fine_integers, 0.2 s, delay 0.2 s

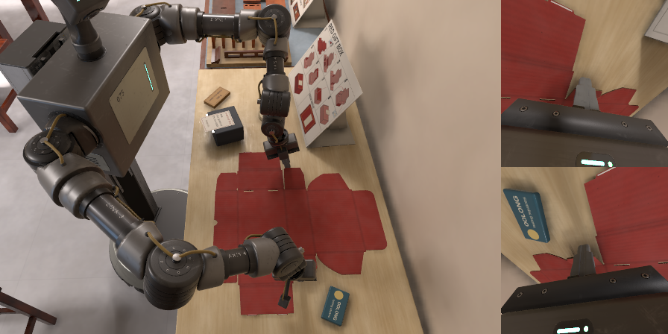R 657 -267 42, 24 17 -96, -96 -13 -26, 0. L 552 120 39, 29 -2 -96, 89 37 26, 0. Base. Camera 595 -601 1028, -14 56 -82, 97 23 0
65747,-26734,4179,-21690,18513,-1027,0,55204,11954,3867,16200,23755,2126,0,0,0,0

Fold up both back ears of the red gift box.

64537,-21540,7072,-23171,18419,-1792,0,56682,6688,6976,17750,24120,2500,0,-2,0,-3
